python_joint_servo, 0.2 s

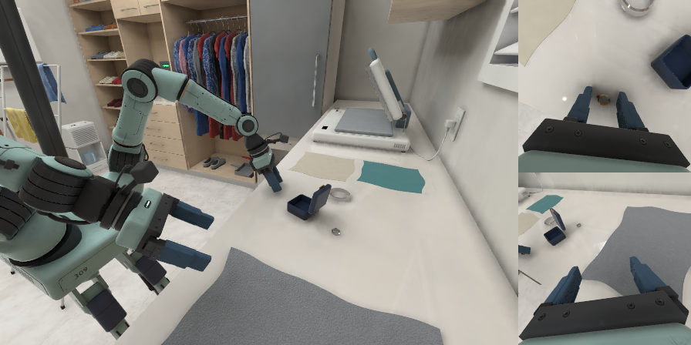R joints -18 8 -7 111 41 10 110, 468 -78 124, 69 44 -58, 54 -84 0, 88. L joints -47 33 -77 99 34 32 153, 451 329 18, 42 13 -90, 29 -96 0, 46. Torso joints 274. Camera 692 -311 407, -39 80 -45, 91 42 -3
right.servo_j([-0.322, 0.131, -0.129, 1.940, 0.708, 0.171, 1.917])
right.gripper.move(0.088)
left.servo_j([-0.822, 0.569, -1.348, 1.734, 0.597, 0.561, 2.673])
left.gripper.move(0.046)
torso.move(0.274)

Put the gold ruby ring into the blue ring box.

left.gripper.move(0.017)
